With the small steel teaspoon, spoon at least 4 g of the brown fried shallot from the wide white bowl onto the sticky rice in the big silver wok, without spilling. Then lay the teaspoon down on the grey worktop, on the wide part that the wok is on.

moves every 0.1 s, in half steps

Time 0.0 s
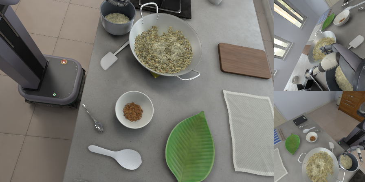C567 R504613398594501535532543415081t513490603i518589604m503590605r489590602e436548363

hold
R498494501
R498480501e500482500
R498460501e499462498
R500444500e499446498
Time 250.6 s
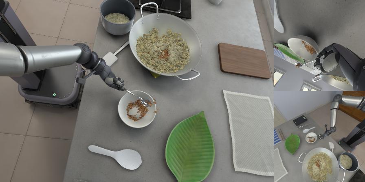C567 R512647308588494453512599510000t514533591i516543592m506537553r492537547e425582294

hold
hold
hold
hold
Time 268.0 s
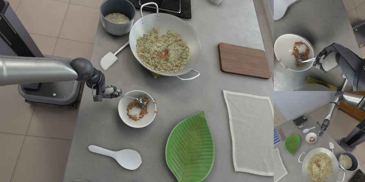C567 R508652304593537504464593495000t516533591i516543592m506537553r492537547e414579290

R487496495533512464500
R488496497528512462500
R491494500522514458500
R493490504516514456500
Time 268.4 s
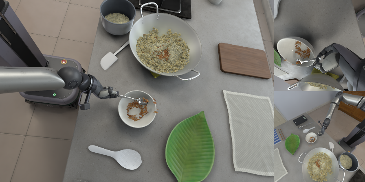C567 R506651303599515501485598512000t516533591i516543592m506537553r492537547e405584287

R495484504508514458500
R497478504501512462500t501516489
R499480503498508472500
hold
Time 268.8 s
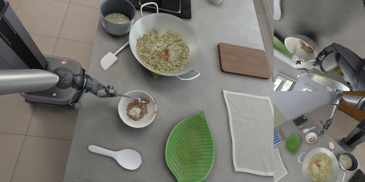C567 R506648303600498495503599514000t516533591i516543592m506537553r492537547e400589286

hold
hold
hold
hold
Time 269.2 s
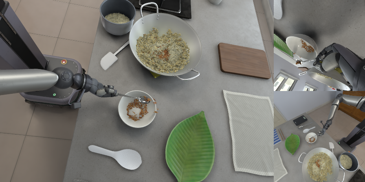C567 R506647303600495495506599514000t516533591i516543592m506537553r492537547e400590286

hold
hold
R505490515
R512482530499500498500
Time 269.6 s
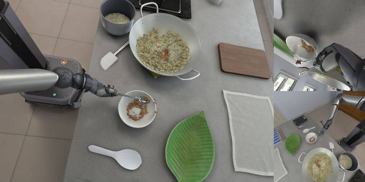C567 R506647304600495495506599514000t516533591i516543592m506537553r492537547e400590286

R523472547500498496500
R529466559500496496500
R533462568499496494500
R536462574500496496500
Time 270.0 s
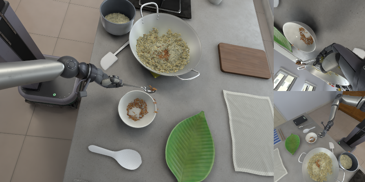C567 R511642313600492496508599514000t516533591i516543592m506537553r492537547e405589286

R539464579499496498500
R540466587498494501500
R544468594496494506500
R546470598494494510500
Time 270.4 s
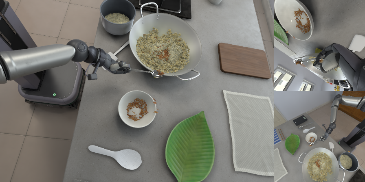C567 R517637325600492499508599513000t516533591i516543592m506537553r492537547e414587289

R547472600492494511500e585478541
R547474600491494513500
R543476592486494522500
R540478585480492532500
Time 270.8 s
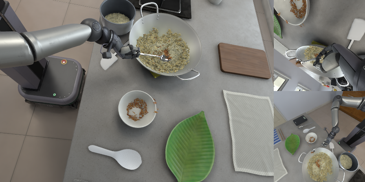C567 R525633342600502503498600507000t516533591i516543592m506537553r492537547e428582297

R537482575473492544500
R536486569466490554500
R536488565462490559500
R534490561460488560500
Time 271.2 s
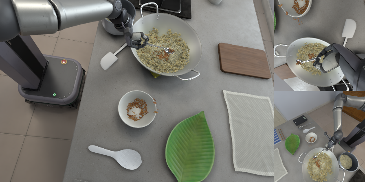C567 R531632353595531504470594488000t516533591i516543592m506537553r492537547e442571311

R527490547457480552500
R519492529453474545500
R512492510450468538500
R508492498445464534500t500516489
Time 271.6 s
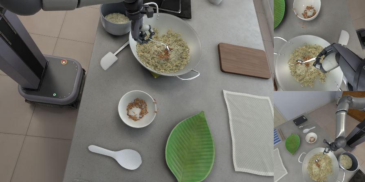C567 R535632357583555505452577459000t516533591i516543592m506537553r492537547e451568326

R509492496444464532500
R512492497444462532500
R513492498444462532500
R514492502443462530500
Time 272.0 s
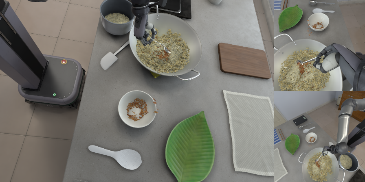C567 R536631356571570502452551428000t516533591i516543592m506537553r492537547e455568337

R513494505443462530500
R514494506445464529500
R515496508448464530500
R514494511451468528500
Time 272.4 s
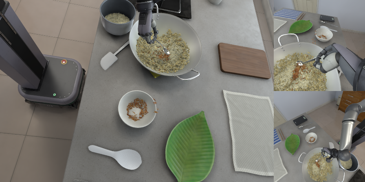C567 R539631356559580493464518409000t516533591i516543592m506537553r492537547e457571348

R512490507462474523500
R510488506476482519500
R506486504486488512500
R504488503491492509500
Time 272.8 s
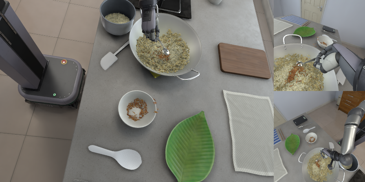C567 R540630357552585486472501404000t516533591i516543592m506537553r492537547e458574355

R501490502495496504500
hold
hold
hold
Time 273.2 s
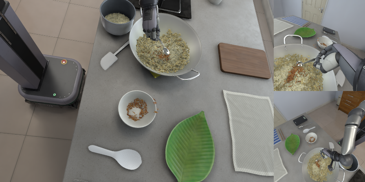C567 R541629357550585486474500404000t516533591i516543592m506537553r492537547e459574356

hold
R488486486501506497500
R476470469500514496500
R463450447501524493500
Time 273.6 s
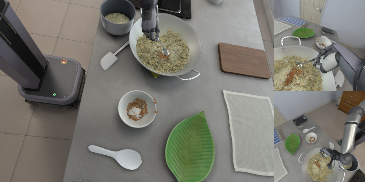C567 R539626354551585484470500405000t515533591i516544592m506537553r492537547e458572354

R451440431503532492500
R443446416505540491500
R441460406508546489500
R439478398513552489500
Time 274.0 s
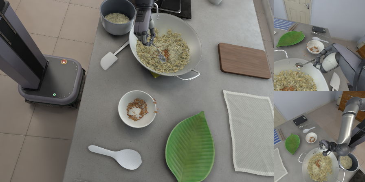C567 R530619340551582475450505414000t515533591i516544592m506537553r492537547e455564344

R439492394516556488500
R438502392519556489500
R440510391518556487500
R444528398513552489500
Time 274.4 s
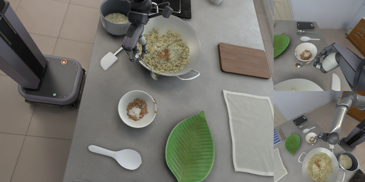C567 R521619322548582469427518434000t515533591i516544592m506537553r492537547e450562331

R448548403507546492500
R452570410502540495500
R457582416500534496500
R462578427498528496500
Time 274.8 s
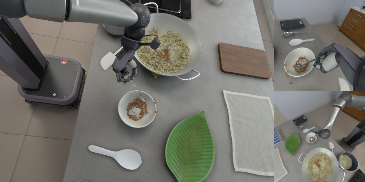C567 R514630307543581460415522453000t515533591i516544592m506537553r492537547e448566322

R469562442496522497500
R478538464
R488518484
R494504496499502498500
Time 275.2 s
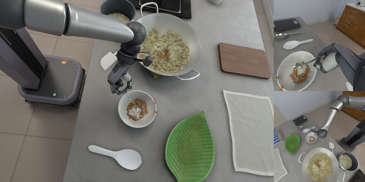C567 R510637301540580456411522459000t515533591i516544592m506537553r492537547e447570319

hold
hold
hold
R489508510493492504500
R478522515485484510500
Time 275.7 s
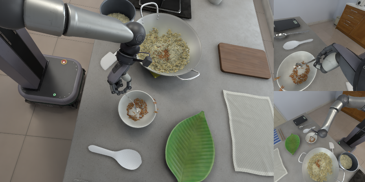C567 R510637301541580456412522458000t515533591i516544592m506537553r492537547e447570318

R470534521478478513500
R467540523476476514500
R472540516481482511500
R483538511t500515489i504485488
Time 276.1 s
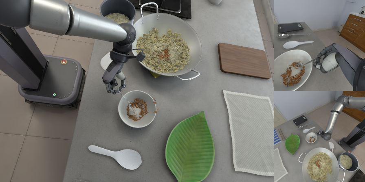C567 R505643304541577451416510446000t515533591i516544592m506537553r492537547e448570320

R500532513500500500500
R519522524507506492500
R529512532511508486500
R535508534511506481500
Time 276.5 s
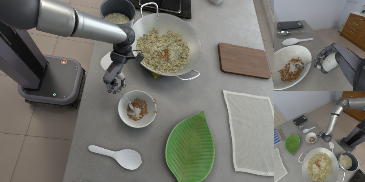C567 R507648306542577452416512447000t513533590i516543592m506537553r492537547e450573322

R525506523514500473500
R512506510515492468500
R496506495519482466500
R486506485522476467500
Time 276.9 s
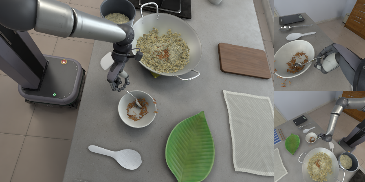C567 R511649309555573459421529447000t513533590i516543592m506537553r492537547e448572319

R481506480524472468500
R481506478525472470500e426494416
R484508481528474471500
R487508482530480470500
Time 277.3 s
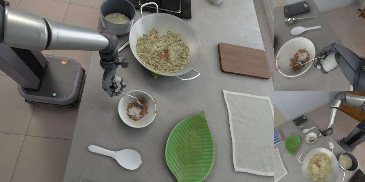C567 R509651306571567478436549441000t513533590i516543592m506537553r492537547e437570306

R491508487532486471500
R493506490536494473500
R495504494540500476500
R496504495540502478500
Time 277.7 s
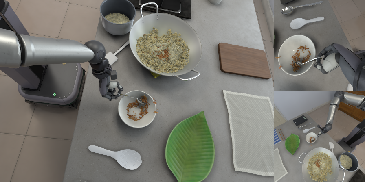C567 R508652304582558494448569450000t513533590i516543592m506537553r492537547e426573297

R496504497541506480500
R496504497542506482500
R496504500543508483500
R496502500543508483500
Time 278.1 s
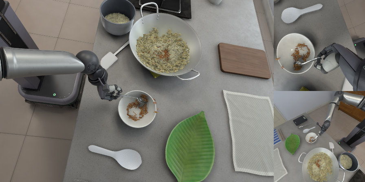C567 R508652304587549504455584470000t513533590i516543592m506537553r492537547e418577292

R495498498542510482500t503515491i503485489
R494498496540510478500
R491496495539510474500
R490496494537510471500
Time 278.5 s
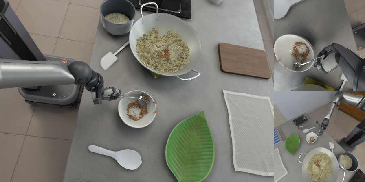C567 R507652303592537509464593493000t513533590i516543592m506537553r492537547e411580288

R488494495532512466500
R490494498526514463500
R492492502521514461500
R494490505515514462500
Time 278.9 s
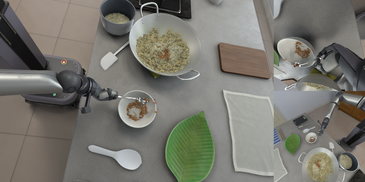C567 R506651302598517507483598510000t513533590i516543592m506537553r492537547e403585286

R495486507508514463500
R496480506501514466500
R498482505498510474500
hold
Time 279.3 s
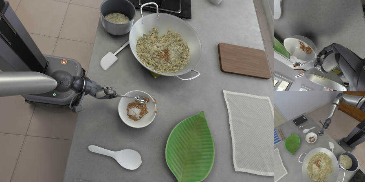C567 R505648303600498500502599514000t513533590i516543592m506537553r492537547e399589285

R501492502
Rt504515490
hold
hold
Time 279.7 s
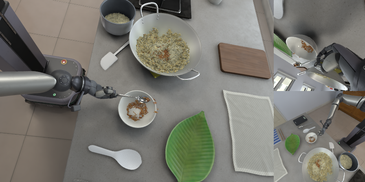C567 R505647302600495499505599514000t513533590i516543592m506537553r492537547e398590285

hold
hold
R501498502500502500500
R501496506
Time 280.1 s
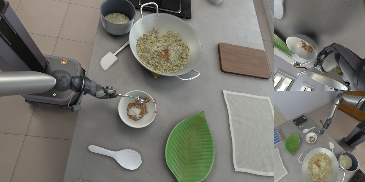C567 R505647302600495499505599514000t513533590i516543592m506537553r492537547e398590285

R506490522
R512480539502500499500
R519470557
R525464570
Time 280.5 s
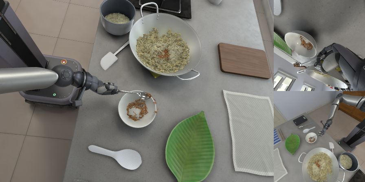C567 R507645307600495498505599514000t513533590i516543592m506537553r492537547e400589286

R528462580502500499500
R529460586
R530462594498502501500
R534466601495502504500
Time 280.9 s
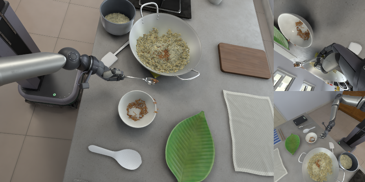C567 R511639320600495498505599515000t513533590i516543592m506537553r492537547e408588287

R535470608495502507500
R537472611494502510500
R537472611492502511500
R536474609490500516500e593476554
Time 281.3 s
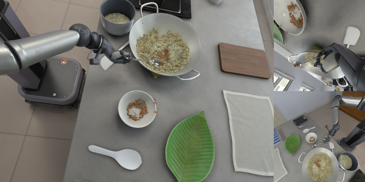C567 R517635337600500496501599511000t513533590i516543592m506537553r492537547e423584293

R534478601484498526500
R531482592475496539500
R530484583466496550500
R530486579461494557500
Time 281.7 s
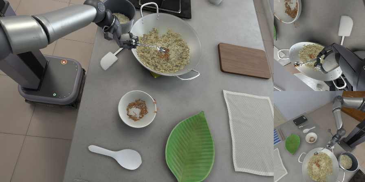C567 R522632351599514497486599502000t513533590i516543592m506537553r492537547e438578305

R529488573458492560500
R527490560457486557500t505516490
R519492540453478550500
R512492516449470541500
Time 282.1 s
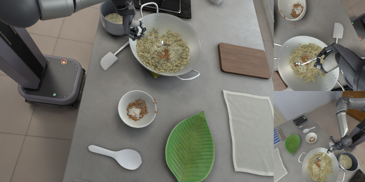C567 R528632362589546495455585474000t514533590i516543592m506537553r492537547e450571323

R510492502444466536500
R511492495442462533500
R511492495442462533500
R513492498442462533500
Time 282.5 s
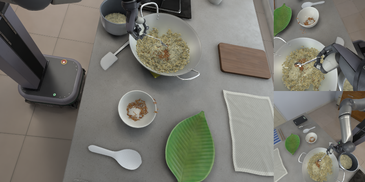C567 R529631362580559495449566445000t514533590i516543592m506537553r492537547e454570333

R513492500442462533500
R513494505442462531500
R514494506442460531500
R515496508446462531500
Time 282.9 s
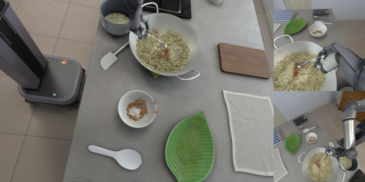C567 R531631361570571490454534418000t514533590i516543592m506537553r492537547e457570344

R515494508451466528500
R512490507462474523500
R509486505474482519500
R501476493484492512500
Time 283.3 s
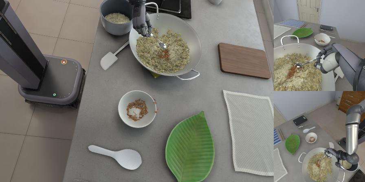C567 R533630362561577483468505405000t514533590i516543592m506537553r492537547e458571352

R487460469492506506500
R471446441497520499500
R459436416501532493500
R451440399506542490500
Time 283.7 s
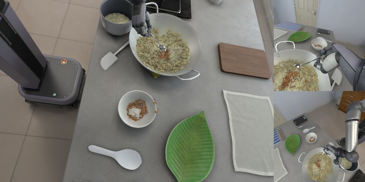C567 R531623354557578476462499408000t514533590i516543592m506537553r492537547e456567347

R448458385510550488500
R446480377516558488500
R447496373518562487500
R448508372520564486500
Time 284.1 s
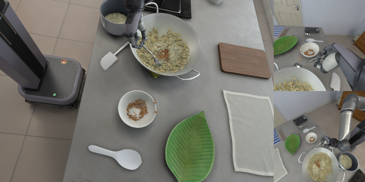C567 R522618335554577465437509423000t514533590i516543592m506537553r492537547e452563334

R452524374516560488500
R455544380510554488500
R458570387503546492500
R462584399499538494500
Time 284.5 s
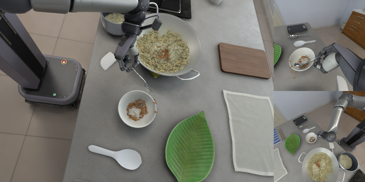C567 R515624314546576455417519447000t514533590i516543592m506537553r492537547e448566323

R468582411498530496500t506516490i503485488
R476566432496524497500
R484540459
R491518482
